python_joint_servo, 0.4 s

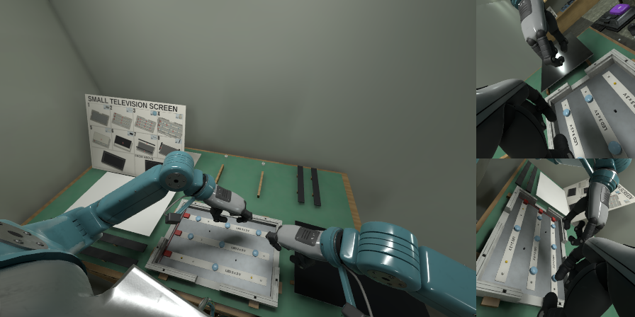R joints 60 36 -76 131 53 -62 12, 319 -6 93, 1 5 -100, 22 97 5, 12, tips 18 28 106, 18 66 108, 6 44 74. L joints 15 43 -21 136 61 -79 -16, 340 149 88, 1 -4 -100, -40 92 -4, 13, tips 18 -28 106, 18 -66 108, 6 -44 72. Torso joints 314. Base. Head 25 44. Camera 140 35 554, 65 31 -69, 43 -90 0
right.servo_j([1.043, 0.631, -1.334, 2.284, 0.930, -1.086, 0.215])
right.gripper.move(0.012)
right.move_thumb(0.018, 0.028, 0.106)
right.move_index(0.018, 0.066, 0.108)
right.move_middle(0.006, 0.044, 0.074)
left.servo_j([0.269, 0.749, -0.370, 2.369, 1.070, -1.371, -0.284])
left.gripper.move(0.013)
left.move_thumb(0.018, -0.028, 0.106)
left.move_index(0.018, -0.066, 0.108)
left.move_middle(0.006, -0.044, 0.072)
torso.move(0.314)
base.move(0.000, 0.000, 0.000)
head.move(0.444, 0.763)

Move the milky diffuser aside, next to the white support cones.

right.servo_j([1.043, 0.631, -1.334, 2.283, 0.931, -1.085, 0.214])
right.move_thumb(0.017, 0.028, 0.106)
right.move_index(0.018, 0.067, 0.108)
left.servo_j([0.295, 0.738, -0.371, 2.356, 1.061, -1.381, -0.262])
left.move_thumb(0.017, -0.027, 0.106)
left.move_middle(0.006, -0.043, 0.074)
